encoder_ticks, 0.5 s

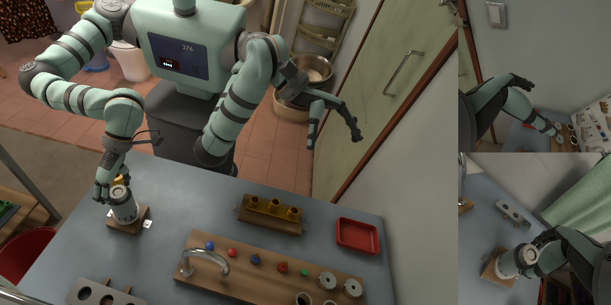R joints 88 25 -63 96 85 -122 130, 539 34 141, 0 1 -100, 99 -13 0, 45, tips 13 10 105, 18 68 106, 4 68 105. L joints 70 2 34 138 -34 -125 92, 391 459 354, 65 47 -60, 56 -83 -5, 81, tips 13 10 103, 18 -89 104, 3 -89 105. Torso joints 181. Base. Camera 788 353 689, -65 -15 -75, -32 94 9
3055,2336,1327,3145,3015,655,3532,45,13,10,105,18,68,106,4,68,105,2842,2071,2430,3619,1659,624,3092,81,13,10,103,18,-89,104,3,-89,105,181,0,0,2048

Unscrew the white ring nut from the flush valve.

3168,2283,1214,3033,3225,520,3905,20,13,24,103,17,56,104,4,61,105,2836,2068,2430,3620,1660,626,3095,81,13,10,103,18,-89,104,3,-89,105,183,0,0,2048
